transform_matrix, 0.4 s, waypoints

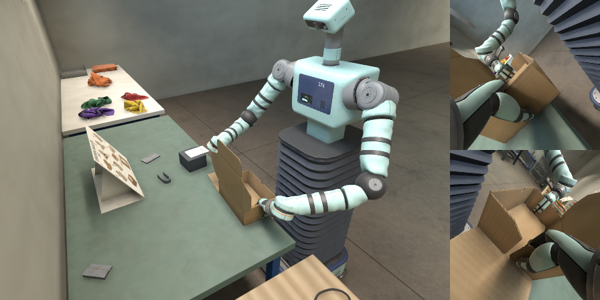R 428 -127 805, 0 0 -100, 7 100 0, 0, tips 13 34 104, 18 44 105, 3 44 105. L 406 111 802, 0 -23 -97, 3 97 -23, 7, tips 10 -31 106, 18 -49 105, 3 -52 104. Base. Camera 907 751 1576, -41 -77 -50, -87 49 -4
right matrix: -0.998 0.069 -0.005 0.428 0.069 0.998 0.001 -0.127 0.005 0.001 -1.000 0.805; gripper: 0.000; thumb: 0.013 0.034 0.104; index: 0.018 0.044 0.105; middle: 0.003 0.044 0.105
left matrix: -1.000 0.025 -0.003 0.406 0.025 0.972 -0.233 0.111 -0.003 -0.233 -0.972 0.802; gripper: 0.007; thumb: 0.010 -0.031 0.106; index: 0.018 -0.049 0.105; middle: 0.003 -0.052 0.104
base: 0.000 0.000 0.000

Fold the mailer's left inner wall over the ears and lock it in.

right matrix: -0.998 0.069 -0.005 0.428 0.069 0.998 0.000 -0.127 0.005 0.000 -1.000 0.804; thumb: 0.015 0.060 0.091; index: 0.016 0.026 0.095; middle: 0.004 0.035 0.100
left matrix: -1.000 0.029 -0.008 0.405 0.030 0.968 -0.249 0.112 0.001 -0.249 -0.968 0.791; gripper: 0.000; thumb: 0.013 -0.043 0.102; index: 0.018 -0.046 0.105; middle: 0.003 -0.051 0.104
